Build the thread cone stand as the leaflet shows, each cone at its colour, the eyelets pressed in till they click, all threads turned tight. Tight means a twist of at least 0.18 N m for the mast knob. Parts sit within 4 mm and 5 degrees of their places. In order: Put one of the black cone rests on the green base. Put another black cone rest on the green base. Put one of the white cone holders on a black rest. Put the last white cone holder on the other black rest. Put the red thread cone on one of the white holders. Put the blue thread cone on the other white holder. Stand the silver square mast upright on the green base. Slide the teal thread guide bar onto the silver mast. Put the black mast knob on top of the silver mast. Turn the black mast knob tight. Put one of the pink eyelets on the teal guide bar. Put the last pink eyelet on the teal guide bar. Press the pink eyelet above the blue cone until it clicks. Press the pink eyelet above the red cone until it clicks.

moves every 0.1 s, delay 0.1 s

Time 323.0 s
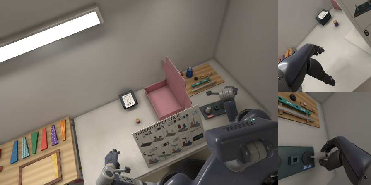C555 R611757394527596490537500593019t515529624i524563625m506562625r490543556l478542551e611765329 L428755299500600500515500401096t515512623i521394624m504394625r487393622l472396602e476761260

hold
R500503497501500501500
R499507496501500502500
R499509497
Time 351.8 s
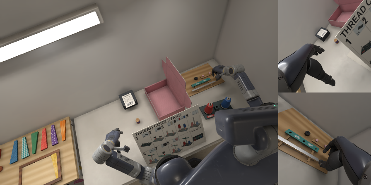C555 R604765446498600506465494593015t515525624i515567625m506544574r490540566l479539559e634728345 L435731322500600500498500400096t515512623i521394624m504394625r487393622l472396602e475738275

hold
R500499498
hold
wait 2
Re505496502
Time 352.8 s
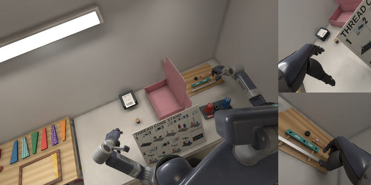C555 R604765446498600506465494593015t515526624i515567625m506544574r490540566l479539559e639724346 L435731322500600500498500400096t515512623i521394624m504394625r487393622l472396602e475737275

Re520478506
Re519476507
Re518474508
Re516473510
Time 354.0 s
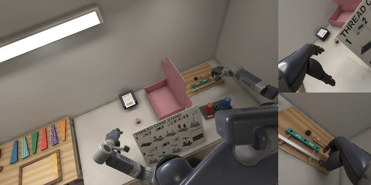C555 R604769446498600505464494593015t515526624i515567625m506544574r490540566l479539559e652707352 L435731322500600500498500400096t515512623i521394624m504394625r487393622l472396602e475737275

R499523500t500505500i500496500e493507502
R500518499i500496500
R501509499t500504500i500496500
Rt500504500i500496500
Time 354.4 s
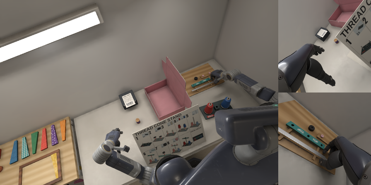C555 R603779446498600505464494593009t515530624i515564625m506544574r490540566l479539559e650710353 L435731322500600500498500400096t515512623i521394624m504394625r487393622l472396602e475738275

Rt500504500i500495500
Rt500504500i501495500
R500500499t500504500i501495500
Rt500501500i500499500
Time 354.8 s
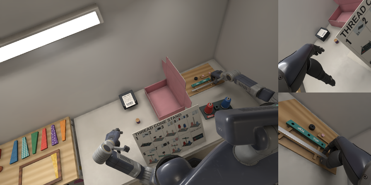C555 R603779446498600505464494593003t515534624i516559626m506544574r490540566l479539559e650710353 L435731322500600500498500400096t515512623i521394624m504394625r487393622l472396602e475738275

Rt500506498i500494498m500500499r500500499l500501499
Rt501511496i502489496m500500497r500500497l501500498
Rt501514495i502486495l501500497
Rm500500497r500500497l501500497
Rt501514496i502486495m500500497r500500497
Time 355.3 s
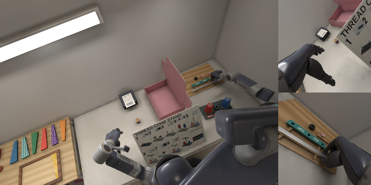C555 R603779446498600505464494593000t515536624i516558625m506544572r490540564l479539557e650710353 L435731322500600500498500400096t515512623i521394624m504394625r487393622l472396602e475738275

Rm500500497r500500497l500500498
R500497499t501512496i502487495m500500497r500500497l500500498
R499491498t501510497i502490497m500500497r500500497l500501498
R497483498t501508497i501491497m500500497l500501498
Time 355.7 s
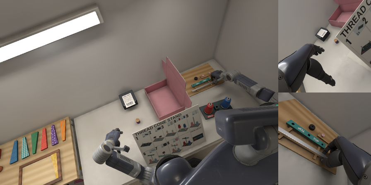C555 R603778446498600505464494593000t515536624i516558625m506544568r490540560l479539554e650710353 L435731322500600500498500400096t515512623i521394624m504394625r487393622l472396602e475738275

R494472497t501507498i501493498m500500497r500501498l500501498
R490462496t501506498m500500497e508486502
R485457495500498500500i501494498r499501499l500501499e507483506
R479457495500497500500t501505498m501500500r499501500l500501500e505482509
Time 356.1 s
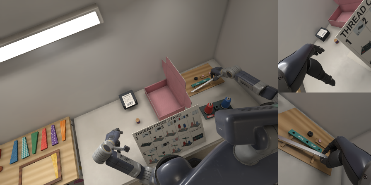C555 R600765445498600506464494593001t515535624i516558626m506544565r491541558l479540552e653706352 L435731322500600500498500400096t515512623i521394624m504394625r487393622l472396602e475737275

R473459497500494500500m500500501l500500501e500482514
R467462499500490500500t501505499i501495499m500500502r500501501e495481518
R463466498500486500500r500500501e492483519
R462471495500485500500l501500501e490485519
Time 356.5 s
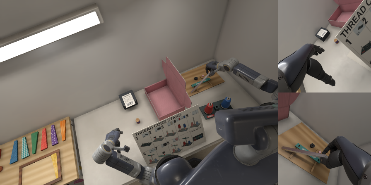C555 R588748444498600506453494588002t515535624i516558626m506544566r490542558l478541553e653698358 L435731322500600500498500400096t515512623i521394624m504394625r487393622l472396602e475737275

R464476490500486501500m500500501r500500501e491489515
R466480487500487501500e491492512
R470485484500489500500l500500501e493494509
R472489481500492500500e493496508
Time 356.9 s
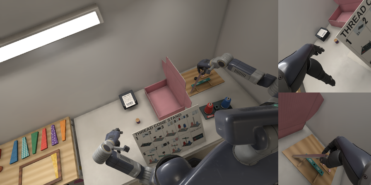C555 R572739439496600505436494576001t516535624i516558626m506544567r490542559l479541554e649693364 L435731322500600500498500400096t515512623i521394624m504394625r487393622l472396602e475738275

R473493479500495500500m500500501e494498506
R475496478500497500500e494500505
R480499481e495501504
R485500485e496501503
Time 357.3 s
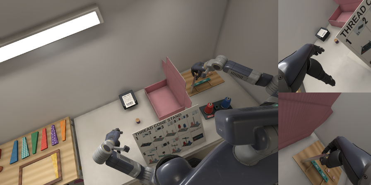C555 R561736431496600505430494572001t516535624i516558626m506544568r490542560l478541554e647691367 L435731321500600500498500400096t515512623i521394624m504394625r487393622l472396602e475737275

R493501492
R498501497
hold
hold
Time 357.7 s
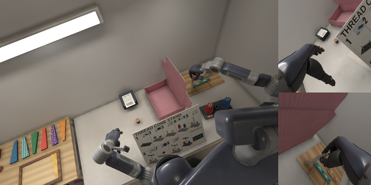C555 R558736428496600505431494572001t516535624i516558626m506544568r490542560l478541554e646692367 L435731322500600500498500400096t515512623i521394624m504394625r487393622l472396602e475737275

R503493498500498500500t501507498i501492497r500499501
R506487495500496500500t502516494i503483493
R512486488500491501500t503527488i505474487m500500499r500500499l501500499
R519490479500486501500t503530486i505471485m500500497r500501498l500500498
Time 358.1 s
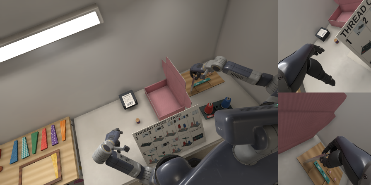C555 R559733426496600504427494568000t516535624i517557625m506544568r490541560l478541554e647691367 L435732322500600500498500400096t515512623i521394624m504394625r487393622l472396602e475737275

R523492475500483500500i505471485r500501497
R524493474500481500500m500500497l500501498e519500479
R524494473500481500500t504529487r500501498
R524494473500481500500m500501498
